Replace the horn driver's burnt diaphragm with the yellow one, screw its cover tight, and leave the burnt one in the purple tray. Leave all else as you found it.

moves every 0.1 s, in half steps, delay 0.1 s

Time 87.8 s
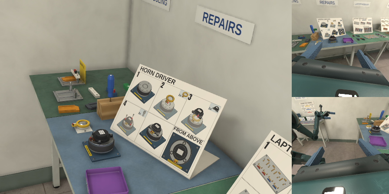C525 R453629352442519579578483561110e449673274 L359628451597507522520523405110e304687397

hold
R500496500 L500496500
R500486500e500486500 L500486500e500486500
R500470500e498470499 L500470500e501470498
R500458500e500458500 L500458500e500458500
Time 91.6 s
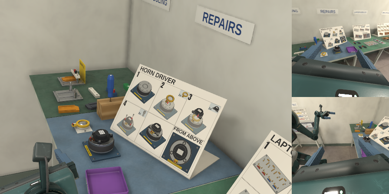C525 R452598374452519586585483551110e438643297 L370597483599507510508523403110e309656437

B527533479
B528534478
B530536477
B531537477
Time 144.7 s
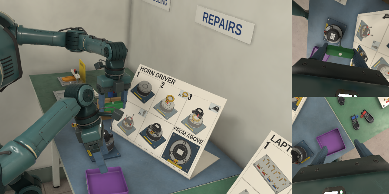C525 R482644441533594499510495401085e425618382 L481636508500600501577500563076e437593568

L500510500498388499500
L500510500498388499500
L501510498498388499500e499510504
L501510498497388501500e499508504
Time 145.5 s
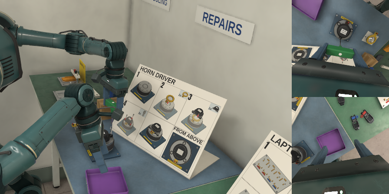C525 R482644441533594499510495401085e426618382 L481636508500600501425500566076e437596567

L500510500498388499500
L500510500500396500500
L500510500500434500500
L500510500500474500500
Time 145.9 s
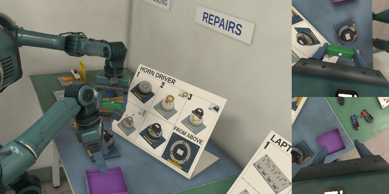C525 R482644441533594499510495401085e426618382 L481636508500600500400500496076e437598567

hold
hold
L502506501
L502502501
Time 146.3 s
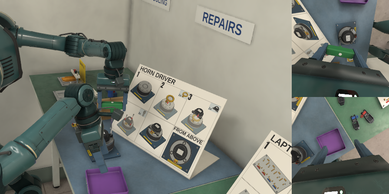C525 R482644441533594499510495401085e426618382 L481636508500600500400500491076e437598567

L500500500
L500498500
L500496500
L500494500
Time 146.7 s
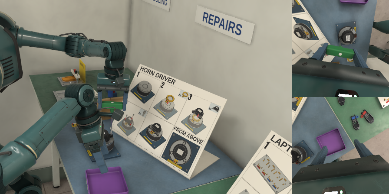C525 R482644441533594499510495401085e426618382 L481636508500600500400500491076e437598567

L500492500
L500492500
L500494500
hold
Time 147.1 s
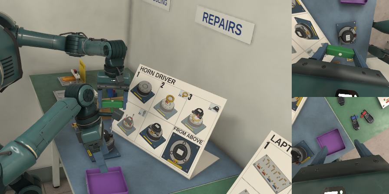C525 R482644441533594499510495401085e426618382 L481635508500600500400500491076e437597567

hold
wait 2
L500494500500524500500
L500488500500550500500
L501482498500578500500e501472504
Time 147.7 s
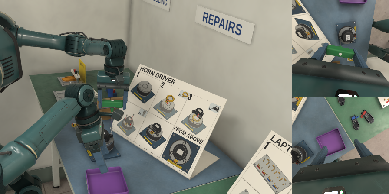C525 R482644441533594499510495401085e426618382 L481634508500600500400500503076e437596567

L501482498500598500500e503460503
L499482497500606500500e501470503
L496486494499608502500e500480500
L493490489500610500500
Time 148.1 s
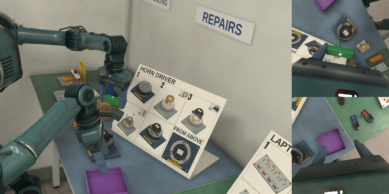C525 R482644441533594499510495401085e426618382 L481631508500600500420500560076e438591567

L492494487500610500500
L490498486500610500500
L492500487500610500500
L492500487500612500500
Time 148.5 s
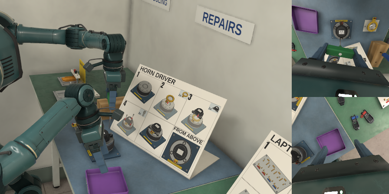C525 R482644441533594499510495401085e426618382 L479629505500600500499500600076e438589566

L490500486500610500500e501494496
L490500486500610500500e501492496
L492500487500610500500e499494496
L492498487498610499500e502498494
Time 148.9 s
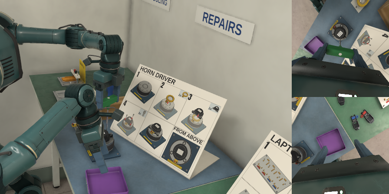C525 R482644441533594499510495401085e426618382 L477629502500600500573500569076e438588564

L490498486500610500500e500498494
L490500486500612500500e501496490
L490500486500612500500e501498492
L491500488500610500500e499498496
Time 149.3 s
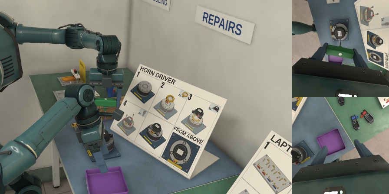C525 R482644441533594499510495401085e426618382 L475629499500600500600500493076e438588563

L491498488500610500500e499496496
L489500488498610499500e502498494
L489504488498610499500e499502497
L493506489500610500500e499500496
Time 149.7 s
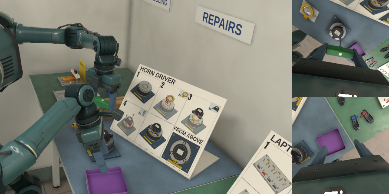C525 R482644441533594499510495401085e426618382 L473629496500600500564500423076e438587562

L496508492501610498500e501504496
L498510495501610498500e497502501
L496512499500610500500e499504502
L498512499500610500500e499504502
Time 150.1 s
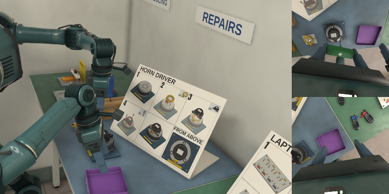C525 R482644441533594499510495401085e426618382 L472632495500600501487501401076e438588561

L500514500498606499500e501504504
L500512500500588500500
L500510500500562500500
L500510500500534500500
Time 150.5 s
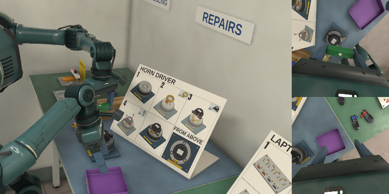C525 R482644441533594499510495401085e426618382 L472634495500600500426500433076e438589561

L500510500
L500506500500502500500
hold
hold
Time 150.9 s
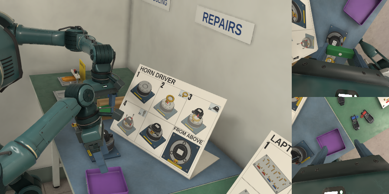C525 R482644441533594499510495401085e426618382 L472636495500600500420500441076e438590562

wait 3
L501502498
L501504498
L498506499
L500506500
L500506500
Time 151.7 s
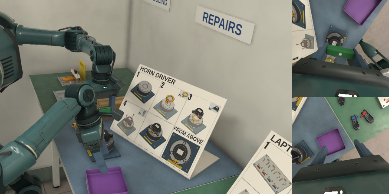C525 R482644441533594499510495401085e426618382 L472637494500600500420500440076e438590561

hold
hold
L500508500500494500500
L500512500500486500500
